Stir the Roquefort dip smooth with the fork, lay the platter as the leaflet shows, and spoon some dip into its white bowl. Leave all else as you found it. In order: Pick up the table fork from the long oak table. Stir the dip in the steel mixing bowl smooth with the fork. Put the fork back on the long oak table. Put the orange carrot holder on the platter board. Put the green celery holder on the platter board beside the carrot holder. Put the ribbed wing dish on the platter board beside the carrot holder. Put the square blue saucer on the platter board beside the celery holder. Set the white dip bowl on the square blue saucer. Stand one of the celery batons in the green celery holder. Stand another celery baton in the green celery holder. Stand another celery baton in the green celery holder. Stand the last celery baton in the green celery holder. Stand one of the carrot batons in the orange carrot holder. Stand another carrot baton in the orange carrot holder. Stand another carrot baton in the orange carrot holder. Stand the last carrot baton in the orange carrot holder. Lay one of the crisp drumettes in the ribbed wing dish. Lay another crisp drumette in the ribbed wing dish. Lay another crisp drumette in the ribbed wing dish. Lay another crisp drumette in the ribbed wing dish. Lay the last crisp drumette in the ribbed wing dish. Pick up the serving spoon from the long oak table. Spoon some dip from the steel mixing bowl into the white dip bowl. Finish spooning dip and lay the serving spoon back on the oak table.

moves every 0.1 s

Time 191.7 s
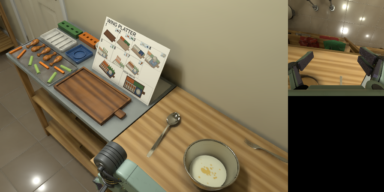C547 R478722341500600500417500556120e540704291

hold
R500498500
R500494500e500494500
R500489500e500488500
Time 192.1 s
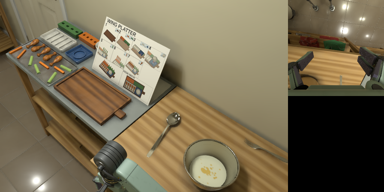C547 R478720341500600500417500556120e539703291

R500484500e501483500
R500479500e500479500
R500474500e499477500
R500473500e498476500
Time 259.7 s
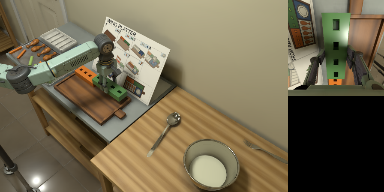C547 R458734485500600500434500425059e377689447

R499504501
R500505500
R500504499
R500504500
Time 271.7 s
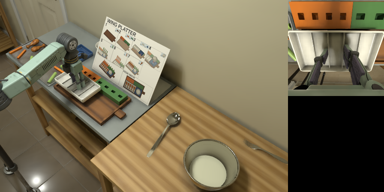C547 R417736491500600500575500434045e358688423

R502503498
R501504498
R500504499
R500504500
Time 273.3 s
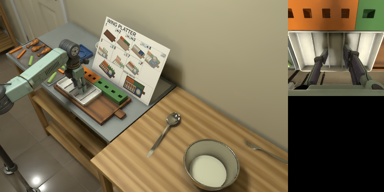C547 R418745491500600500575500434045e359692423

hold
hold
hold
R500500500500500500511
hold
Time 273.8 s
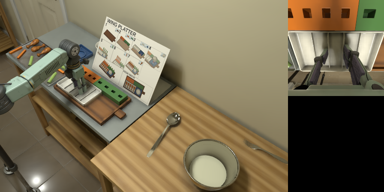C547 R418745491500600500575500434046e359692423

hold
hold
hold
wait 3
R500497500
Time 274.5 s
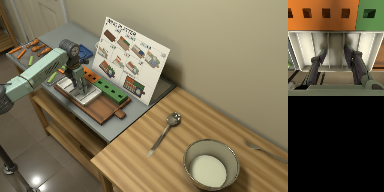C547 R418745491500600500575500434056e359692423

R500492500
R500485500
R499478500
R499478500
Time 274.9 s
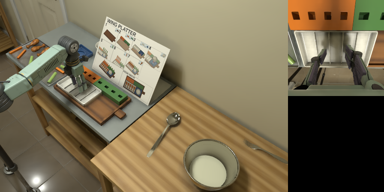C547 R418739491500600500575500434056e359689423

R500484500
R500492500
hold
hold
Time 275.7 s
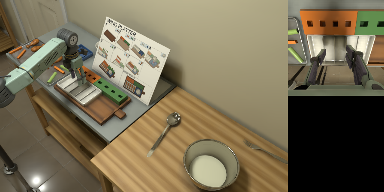C547 R416734499500600500575500434062e361687426

R491498559
R490498567500501500500
R489498569
R489498567501502500500
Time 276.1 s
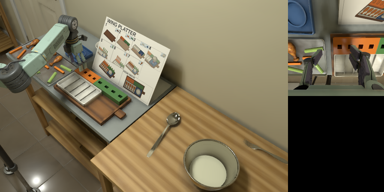C547 R412733527500600499574500433080e373683443

R489498568501502500500
R490498568
R490499565501501499500
R491500557
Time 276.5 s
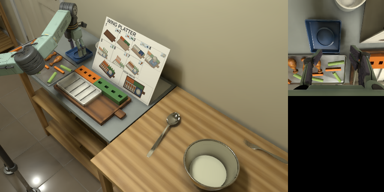C547 R407733556500600500573500431080e382680466

R493503543500501500500
R496508526
R499512512
R500510503
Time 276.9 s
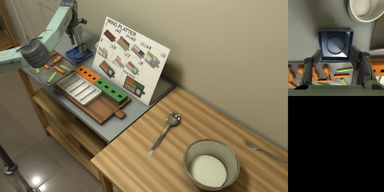C547 R405736566500600499572500431080e385681478

R500506501
hold
hold
hold
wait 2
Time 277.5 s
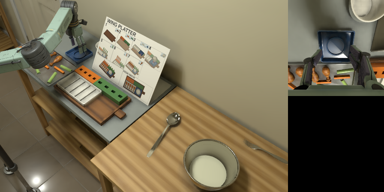C547 R405737566500600500572500431080e385682478

R500504500
R500508500
R500515499
R500520499
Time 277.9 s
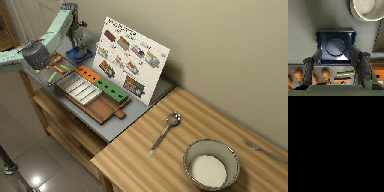C547 R405742566500600500572500431080e386683478

R500522500
R500518500
R500512500
R500507500
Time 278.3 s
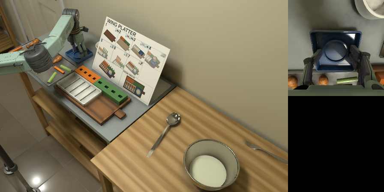C547 R405749566500600500572500431080e387687477

R499504500
hold
hold
hold
R500500500501500500485
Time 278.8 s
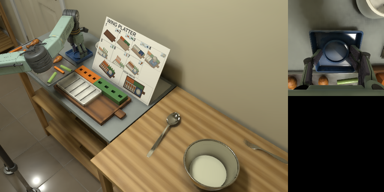C547 R405749566500600500572500431080e387687477

hold
hold
hold
hold
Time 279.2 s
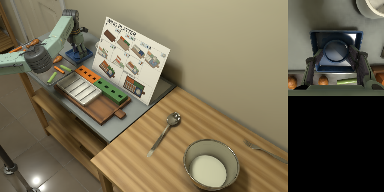C547 R405749566500600501572501431073e387687477

hold
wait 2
R500491500
R499480498
R490468489
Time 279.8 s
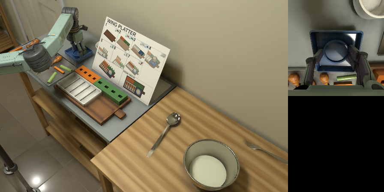C547 R404744565500600501572501431073e386686476

R481464478
R477474463500503500500
R481488453499508500500e484493454
R501496446499516501500
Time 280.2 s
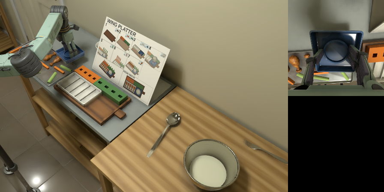C547 R396735548501600501566500425073e381679461

R522497445500523501500
R533497444500526501500
R535497444499527500500
R534496445499527500500
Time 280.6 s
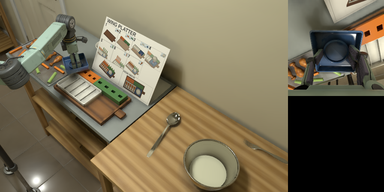C547 R410734525500600500533500406073e373679444

R535496443499527500500
R534496444500526500500
R534497444500527499500
R534497445499527499500
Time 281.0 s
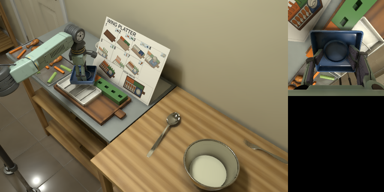C547 R425733501500600501493501400073e365679434

R534496444499527500500
R534497445500526500500
R533497447500525499500
R531497449499524499500
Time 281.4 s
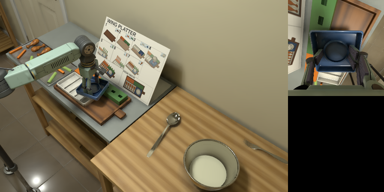C547 R440732477500600501456501410073e363679431

R529497453499523499500
R523501464499518500500
R517505473499513500500
R510510485499508499500
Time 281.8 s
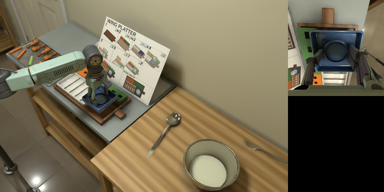C547 R449733463500600500435500424073e364680432

R504511494
R501509499
R500504501
R500501501
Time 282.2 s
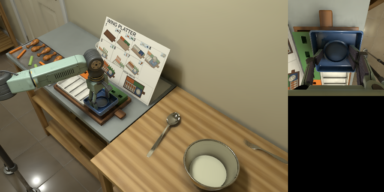C547 R450737462500600500434500425073e365682432

hold
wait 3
R500500500
R500502501
R500504501
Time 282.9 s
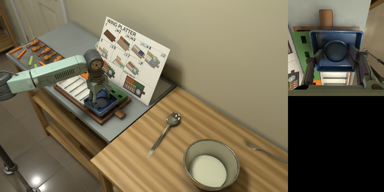C547 R450738462500600500434500425073e365682432

R500504500
R500504500
R500505500
R500505500
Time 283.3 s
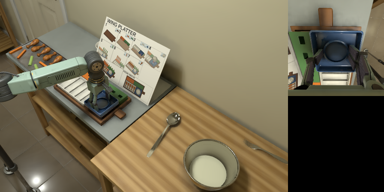C547 R450740462500600500434500424073e365683431

R499505500
R499504501
R500504503
R500504504
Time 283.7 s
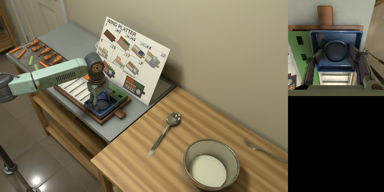C547 R450742463500600500434500425073e365684431

R500504502
R500504500
R500505500
R500505500
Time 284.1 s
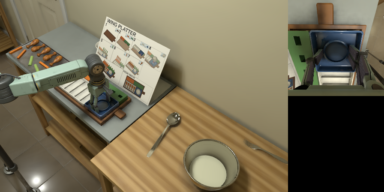C547 R450745464500600500434500424073e365685431

R500503500
R500501500
R500501500
R500501500
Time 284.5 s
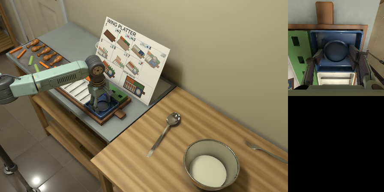C547 R450746463500600500434500424073e365686431

hold
hold
R500501500500500500510
R500501500500500500507
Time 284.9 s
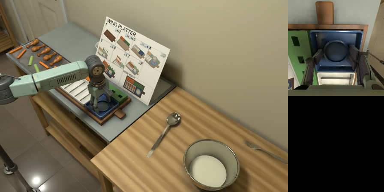C547 R450746464501600500435501424077e365686431

hold
hold
hold
hold
R500498500
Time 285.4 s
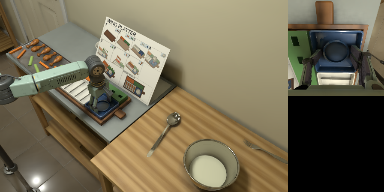C547 R450746464501600500435500424082e365686431

R500492500
R500486500
R499480500
R499478500
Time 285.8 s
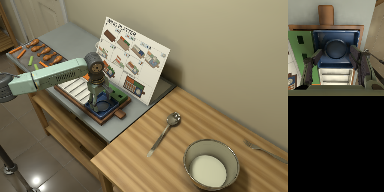C547 R450740463501600500434500424080e365684431

R500483500
R500490500
hold
R500499500
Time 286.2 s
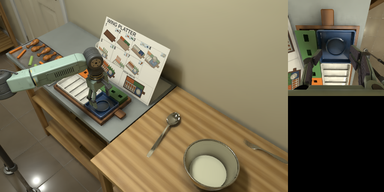C547 R450735463501600500434500424080e365681432

hold
hold
R499500503500497500524
R497500506500492500500
R493500512500483500500
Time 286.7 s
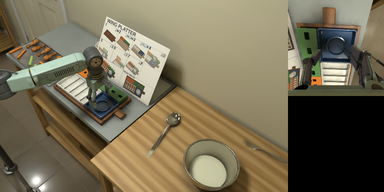C547 R449735465501600500439500421086e365681432

R490500517500475500500
R486499523500466500500
R484499527500460500500
R482499531500456500500e501507498
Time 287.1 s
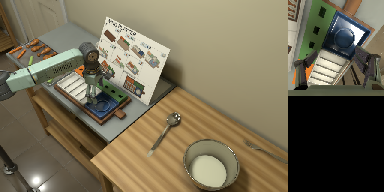C547 R443735474501600500482500402104e364682431

R482499532500454501500
R481499532500453501500
R481499532500453501500
R481499533500452500500
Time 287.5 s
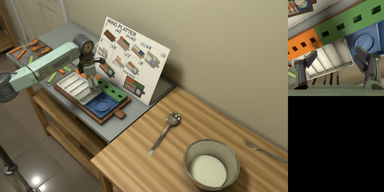C547 R435735488500600500550500413104e365684431

R482500532500454500500
R482499532500454501500
R481499533500454501500
R481499533501453501500
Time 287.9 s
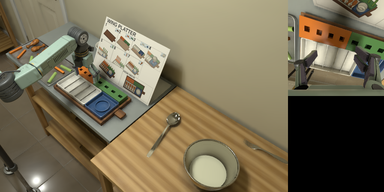C547 R427734502500600500594500465104e368686434

R481500532500454501500
R481499532500453500500
R481499533500453500500
R482499532500454501500
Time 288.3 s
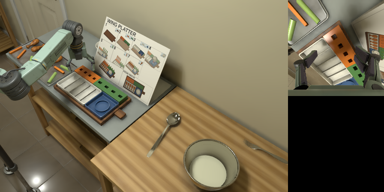C547 R419734515500600500594500534104e373689439

R482499532500453501500e508492515
R481499532501453500500e508492516
R481499531500454500500e510500517
R482500531500454500500e513506521
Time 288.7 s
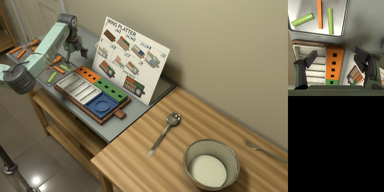C547 R410733529500600500550500586104e377688447

R482500532500454500500
R484499530500458500500e509497520
R489499529500464500500e506487521
R503498535500471501500
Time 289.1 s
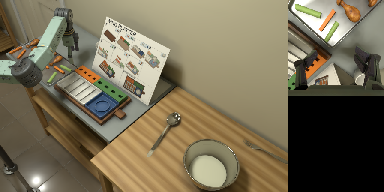C547 R404733542500600499490501600104e381686456

R518499544501478501500
R532499550501487500500
R542499549500495499500
R548498543500499499500
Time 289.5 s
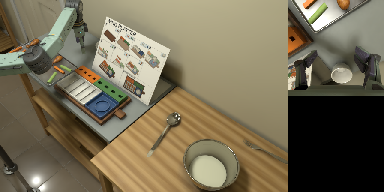C547 R415732562499600499468500595104e387687478

R551499535
R547499524
R539499514
R528499507
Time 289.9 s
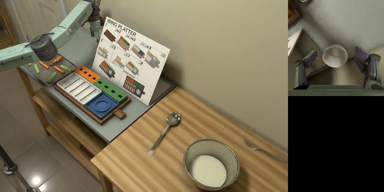C547 R434732574498600499468500595104e387688499

R520500503
R512500501
R507500500
hold
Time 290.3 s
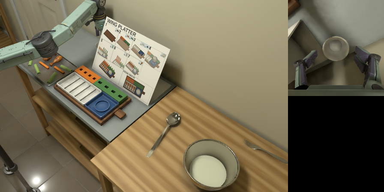C547 R440732575499600500468500595104e386688505

hold
hold
hold
hold
R500503500
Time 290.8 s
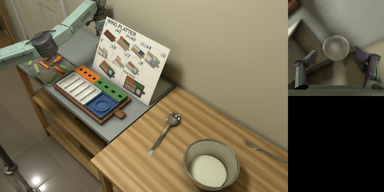C547 R440732575500600500469500595104e386688504

R500508500
R501516500
R501521500
R501521501
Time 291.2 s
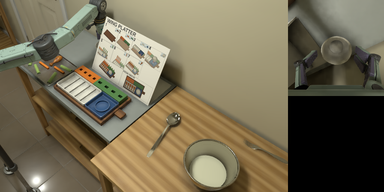C547 R440739575500600500469500595104e387691503

R500517501
R500513501
R500508500
R500503500
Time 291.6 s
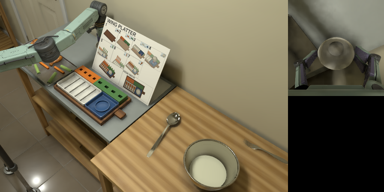C547 R441744575500600500469500595104e388694503

hold
hold
R500500500500500500479
hold
hold
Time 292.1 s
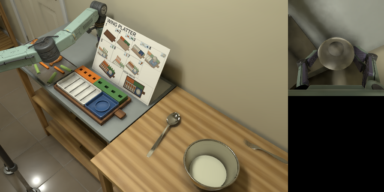C547 R441744575500600500469500595093e388694502

hold
hold
hold
hold
R500500500500500500490
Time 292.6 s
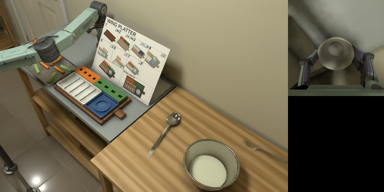C547 R441744575500600500469500595090e388694503

hold
hold
hold
hold
R500490500
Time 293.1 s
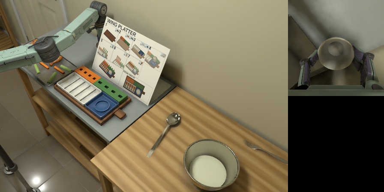C547 R441744575500600500469500595090e388694503

R497479499
R483469498
R467466494
R454476484
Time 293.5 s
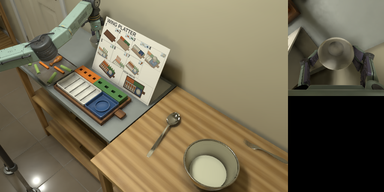C547 R431731573501600500469500595090e387688498

R447490473
R448498461
R455498453500501502500
R465497446500504502500
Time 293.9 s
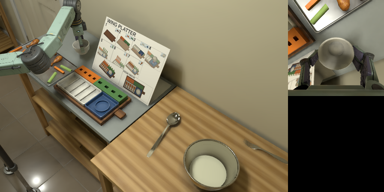C547 R411730555502600500470500595090e386685473

R476498441500507502500
R494498439499512502500
R511498438499516502500
R524498439500519501500
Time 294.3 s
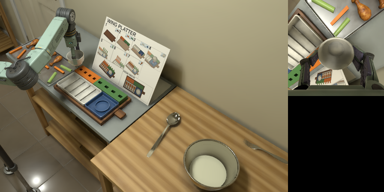C547 R410729530500600500488500599090e378685450

R531498441500521501500
R533498443499521500500
R534498442499521500500
R533498443499520500500
